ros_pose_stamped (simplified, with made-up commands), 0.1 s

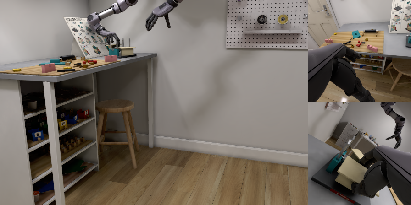R 246 -358 870, -19 28 -94, -51 79 34, 36, tips 15 23 123, 23 76 125, 5 73 124, -12 43 56, -28 41 51. L 160 199 1003, -11 -40 -91, -98 21 3, 96, tips 15 12 123, 26 -105 124, 5 -106 125, -16 -106 122, -40 -102 103. Base. Camera 850 1717 998, -39 -89 -24, -92 40 -1
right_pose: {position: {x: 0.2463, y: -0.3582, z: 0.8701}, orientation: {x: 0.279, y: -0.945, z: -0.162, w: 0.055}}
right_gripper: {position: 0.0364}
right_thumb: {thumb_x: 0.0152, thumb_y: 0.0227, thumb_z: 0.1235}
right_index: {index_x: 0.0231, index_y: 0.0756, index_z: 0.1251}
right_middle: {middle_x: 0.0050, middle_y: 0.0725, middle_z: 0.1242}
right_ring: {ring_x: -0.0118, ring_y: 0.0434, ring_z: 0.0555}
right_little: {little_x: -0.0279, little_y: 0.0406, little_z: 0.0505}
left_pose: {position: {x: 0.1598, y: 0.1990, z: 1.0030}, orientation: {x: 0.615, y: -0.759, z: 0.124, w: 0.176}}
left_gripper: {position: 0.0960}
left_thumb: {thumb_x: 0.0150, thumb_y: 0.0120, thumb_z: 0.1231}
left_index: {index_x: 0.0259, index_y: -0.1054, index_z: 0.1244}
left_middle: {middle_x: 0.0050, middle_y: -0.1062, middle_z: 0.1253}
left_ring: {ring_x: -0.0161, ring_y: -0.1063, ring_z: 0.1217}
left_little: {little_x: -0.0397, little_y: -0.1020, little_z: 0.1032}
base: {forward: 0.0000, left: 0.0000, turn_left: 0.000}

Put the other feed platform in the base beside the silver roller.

right_pose: {position: {x: 0.2446, y: -0.3561, z: 0.8688}, orientation: {x: 0.283, y: -0.948, z: -0.133, w: 0.050}}
right_gripper: {position: 0.0216}
right_thumb: {thumb_x: 0.0154, thumb_y: 0.0342, thumb_z: 0.1217}
right_index: {index_x: 0.0232, index_y: 0.0666, index_z: 0.1243}
right_middle: {middle_x: 0.0050, middle_y: 0.0675, middle_z: 0.1227}
right_ring: {ring_x: -0.0117, ring_y: 0.0434, ring_z: 0.0554}
right_little: {little_x: -0.0276, little_y: 0.0407, little_z: 0.0505}
left_pose: {position: {x: 0.1595, y: 0.1991, z: 1.0030}, orientation: {x: 0.615, y: -0.759, z: 0.124, w: 0.176}}
base: {forward: 0.0001, left: 0.0000, turn_left: 0.000}
